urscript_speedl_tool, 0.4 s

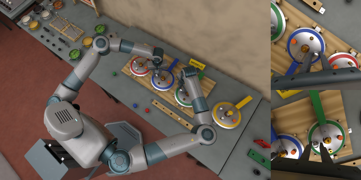R 205 1058 414, 0 100 0, 43 0 -90, 34. L 36 1059 546, -1 100 -1, -100 -1 -5, 34. Base. Camera 1961, -11 92 37, 99 12 0

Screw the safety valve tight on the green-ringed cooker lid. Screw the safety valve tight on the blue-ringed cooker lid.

speedl(in_tool([0.001, -0.001, 0.000, 0.01, -0.01, -1.59]), a=5) # right
rq_move(188) # right
speedl(in_tool([-0.001, 0.000, -0.001, 0.01, 0.01, -1.59]), a=5) # left
rq_move(188) # left
set_base([0.000, 0.000, 0.000])
